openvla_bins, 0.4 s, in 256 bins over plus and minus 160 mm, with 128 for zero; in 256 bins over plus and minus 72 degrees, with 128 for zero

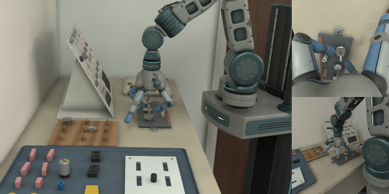R 12 57 1307, -4 95 32, -82 -21 53, 41, tips 0 -30 128, 124 0 138, 0 30 127, -125 0 137. Base. Camera 504, 4 -95 -32

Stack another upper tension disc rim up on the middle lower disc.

108 110 108 127 139 133 66 128 128 128 128 128 128 128 128 128 128 128 128 128 128 128
